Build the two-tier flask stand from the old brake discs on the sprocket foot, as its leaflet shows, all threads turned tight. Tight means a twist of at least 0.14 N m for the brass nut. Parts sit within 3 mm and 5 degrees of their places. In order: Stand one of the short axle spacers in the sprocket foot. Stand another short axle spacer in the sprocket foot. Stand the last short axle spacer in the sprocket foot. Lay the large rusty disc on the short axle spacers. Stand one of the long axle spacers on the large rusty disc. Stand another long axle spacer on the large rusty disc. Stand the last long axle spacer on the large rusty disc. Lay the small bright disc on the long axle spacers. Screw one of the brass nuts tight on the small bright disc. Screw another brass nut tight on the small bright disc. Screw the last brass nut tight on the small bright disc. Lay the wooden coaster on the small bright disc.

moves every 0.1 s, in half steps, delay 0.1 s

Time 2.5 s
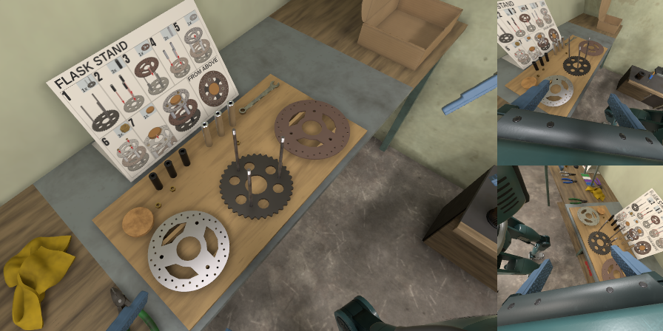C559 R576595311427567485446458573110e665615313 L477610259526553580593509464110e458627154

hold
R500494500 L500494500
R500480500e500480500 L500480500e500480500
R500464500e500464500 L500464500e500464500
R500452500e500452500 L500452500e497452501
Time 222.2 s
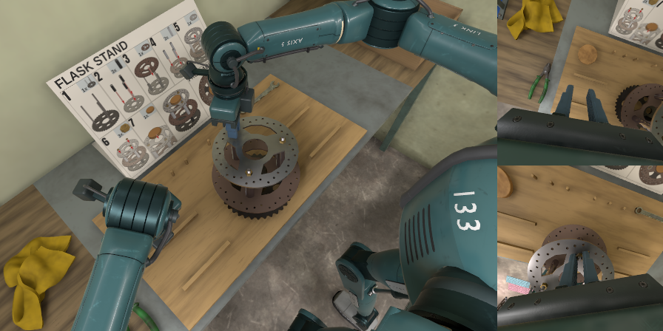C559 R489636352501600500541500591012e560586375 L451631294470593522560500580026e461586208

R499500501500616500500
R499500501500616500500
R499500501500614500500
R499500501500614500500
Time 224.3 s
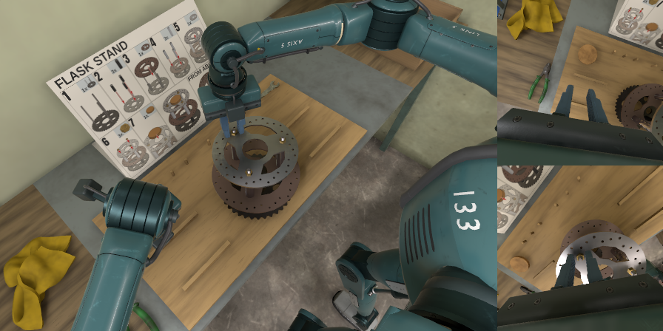C559 R488636352500600500586500551021e559586375 L451631294470593522560500580026e461586208

R501500501501386501500
R500500500501386501500
R499500499501384499500
R500500500501384499500
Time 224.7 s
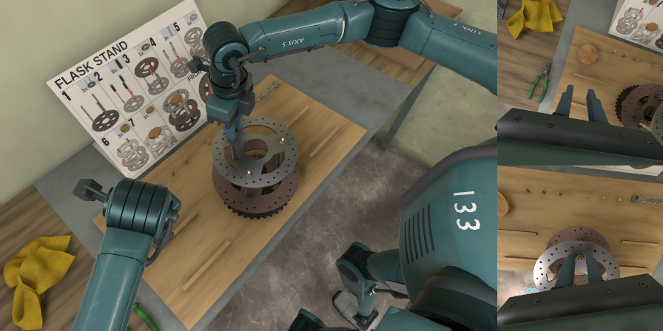C559 R488636352500600500521500598021e560585376 L451631294470593522560500580026e461586208

R500500500500384500500
R500500500500386500500
R500500500501386499500
R500500500501384499500
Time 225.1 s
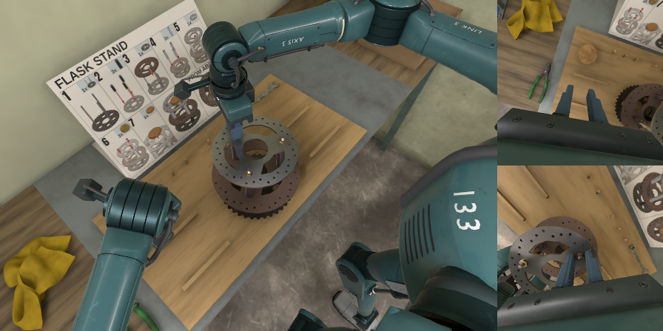C559 R488636352500600500442500581021e560584376 L451631294470593522560500580026e461586208

R500500500500384500500
R500500500500384500500
R500500500500384500500
R500500500500384500500
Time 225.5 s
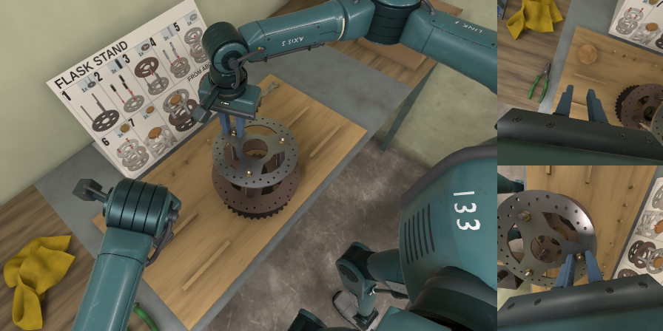C559 R488636352500600500401500511021e560583376 L451631294470593522560500580026e461586208

R500500500501386499500
R500500500501386499500
R500500500501384499500
R500500500500384500500
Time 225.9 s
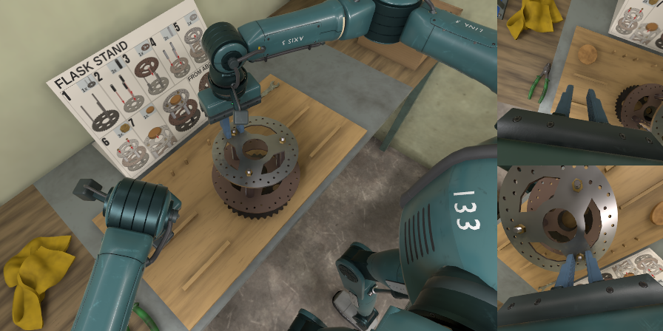C559 R488636352500600500425500434021e560583376 L451631294470593522560500580026e461586208

R500500500500384500500
R500500500500392500500
R500500500501430499500
hold
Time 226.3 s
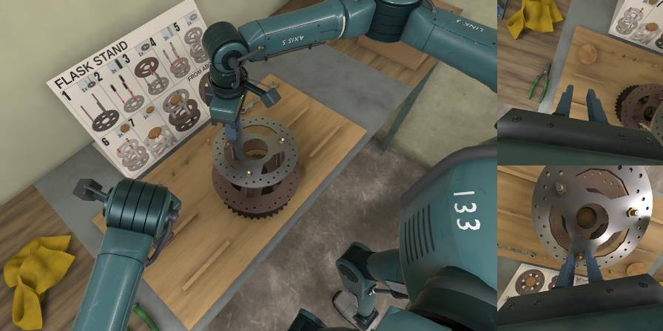C559 R488636352500600500493500400021e560582376 L451631294470593522560500580026e461586208

R500500500500496500500
hold
R500500500500508500479
R500500500500546500500
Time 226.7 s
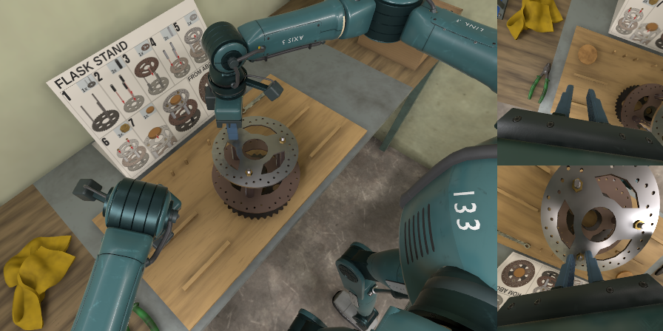C559 R488636352500600500498500400021e560582376 L451631294470593522560500580026e461586208

R500500500500588500500
R500500500499612501500
R500500500499616501500
R500500500499616501500
